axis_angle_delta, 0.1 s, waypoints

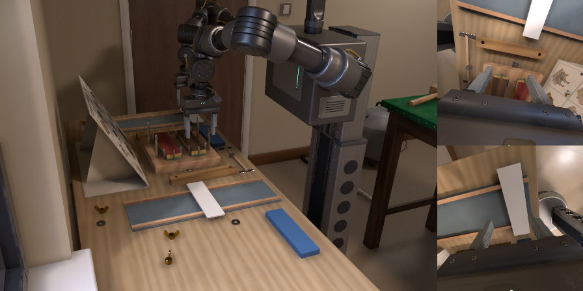R 389 -398 83, 0 0 -100, -100 -5 0, 74. L 478 99 149, 0 -1 -100, 100 5 0, 74. Base. Camera 817 1257 661, -30 -86 -42, -95 32 2

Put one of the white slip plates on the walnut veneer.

right position: -1.7 -2.5 -1.2; rotation: 0.27 0.39 0.88 0.3
left position: 0.2 4.0 0.1; rotation: 0.82 0.11 -0.56 0.5
base: 0.0 0.0 0.0
